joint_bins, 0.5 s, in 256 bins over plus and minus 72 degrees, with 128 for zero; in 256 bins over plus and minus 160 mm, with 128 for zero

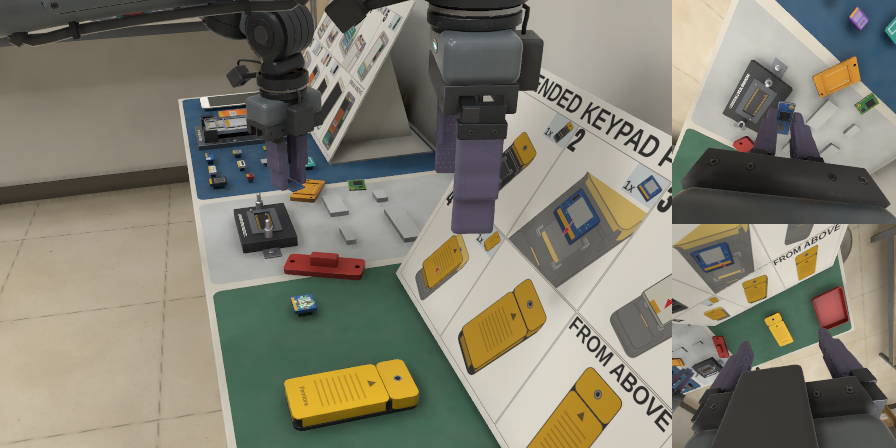R joints 0 0 -10 102 2 -102 8, 426 -181 249, 0 0 -100, 0 -100 0, 94. L joints -23 12 -10 95 -20 -69 -17, 250 227 71, 0 1 -100, 76 64 0, 21. Torso joints 757. Base. Camera 342 -659 475, -3 88 -48, 100 2 -2

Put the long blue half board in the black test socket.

128 128 128 128 128 128 128 255 129 142 106 128 125 134 114 51 127 128 128 128
